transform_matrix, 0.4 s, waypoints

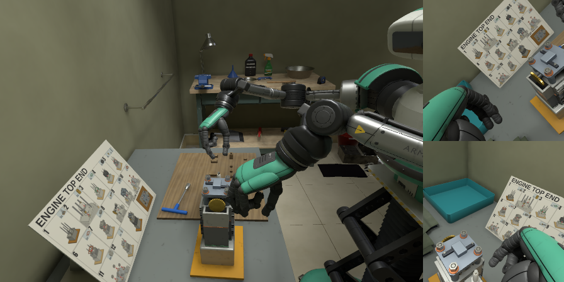R 586 -17 291, -21 42 -88, 89 45 1, 14, tips 15 27 124, 16 67 126, 6 43 75, -10 40 66, -21 39 60. L 508 247 315, -2 0 -100, -99 17 2, 24, tips 15 -28 124, 24 -66 125, 6 -67 125, -10 -40 66, -21 -39 59. Base. Camera 562 617 646, 6 -89 -44, -100 -5 -4
right matrix: -0.401 0.892 -0.209 0.586 0.785 0.452 0.424 -0.017 0.473 0.006 -0.881 0.291; gripper: 0.014; thumb: 0.015 0.027 0.124; index: 0.016 0.067 0.126; middle: 0.006 0.043 0.075; ring: -0.010 0.040 0.066; little: -0.021 0.039 0.060
left matrix: -0.170 -0.985 -0.020 0.508 -0.985 0.170 0.004 0.247 -0.001 0.020 -1.000 0.315; gripper: 0.024; thumb: 0.015 -0.028 0.124; index: 0.024 -0.066 0.125; middle: 0.006 -0.067 0.125; ring: -0.010 -0.040 0.066; little: -0.021 -0.039 0.059
base: 0.000 0.000 0.000

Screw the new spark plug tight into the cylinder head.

right matrix: -0.401 0.892 -0.208 0.586 0.782 0.451 0.431 -0.025 0.478 0.010 -0.878 0.264; thumb: 0.015 0.027 0.125; index: 0.015 0.067 0.126
left matrix: -0.170 -0.985 -0.021 0.508 -0.985 0.170 0.004 0.248 0.000 0.021 -1.000 0.314; thumb: 0.015 -0.027 0.124; ring: -0.010 -0.041 0.066
